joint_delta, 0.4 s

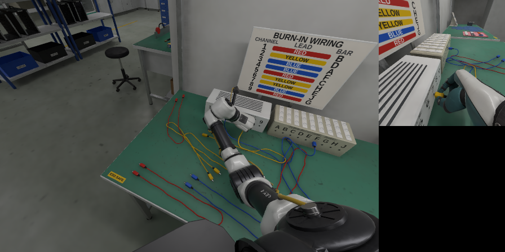R joints 30 20 70 -32 -103 140, 466 -544 874, 33 -48 -81, -81 -58 1, 0, tips 13 37 123, 16 58 125, 7 45 63, -10 43 56, -22 42 52. Torso joints 334. Base. Head -25 44. Camera 86 -37 1435, 62 -30 -72, -42 -91 2

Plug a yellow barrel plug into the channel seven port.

R518502467500512513500t506528487i506470485m500500500r500500500l500500499 B500500500 E501500
